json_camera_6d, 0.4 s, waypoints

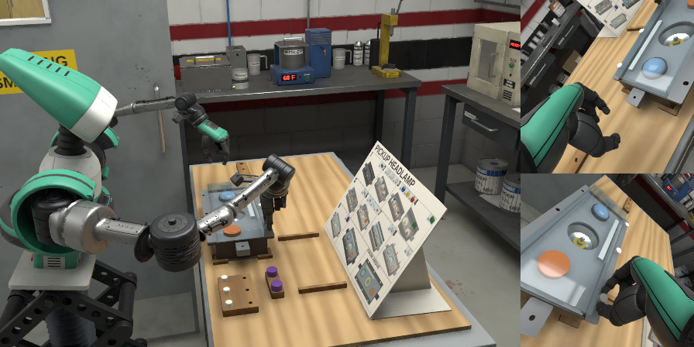R 21 134 1392, 2 93 37, -12 -36 92, 8, tips 15 30 124, 16 60 126, 6 45 63, -10 43 56, -22 42 51. L -144 -43 1707, 4 92 40, -94 -10 33, 22, tips 15 -21 124, 15 -73 125, 6 -43 74, -10 -40 66, -21 -39 59. Base. Camera 773, -3 -92 -40
{"right": {"position": [0.021, 0.134, 1.392], "rotation": [-0.992, 0.069, -0.107, -0.125, -0.364, 0.923], "gripper": 0.008, "thumb": [0.015, 0.030, 0.124], "index": [0.016, 0.060, 0.126], "middle": [0.006, 0.045, 0.063], "ring": [-0.010, 0.043, 0.056], "little": [-0.022, 0.042, 0.051]}, "left": {"position": [-0.144, -0.043, 1.707], "rotation": [-0.339, 0.386, -0.858, -0.940, -0.099, 0.327], "gripper": 0.022, "thumb": [0.015, -0.021, 0.124], "index": [0.015, -0.073, 0.125], "middle": [0.006, -0.043, 0.074], "ring": [-0.010, -0.040, 0.066], "little": [-0.021, -0.039, 0.059]}, "base": [0.000, 0.000, 0.000]}

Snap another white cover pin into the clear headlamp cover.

{"right": {"position": [0.009, 0.115, 1.350], "rotation": [-0.992, 0.069, -0.107, -0.125, -0.365, 0.923], "gripper": 0.013, "thumb": [0.015, 0.027, 0.124], "index": [0.015, 0.067, 0.125], "middle": [0.006, 0.044, 0.071], "ring": [-0.010, 0.041, 0.063], "little": [-0.021, 0.039, 0.057]}, "left": {"position": [-0.144, -0.043, 1.707], "rotation": [-0.339, 0.387, -0.858, -0.940, -0.099, 0.327], "gripper": 0.022, "thumb": [0.015, -0.021, 0.124], "index": [0.015, -0.073, 0.125], "middle": [0.006, -0.043, 0.074], "ring": [-0.010, -0.040, 0.066], "little": [-0.021, -0.039, 0.060]}, "base": [0.000, 0.000, 0.000]}
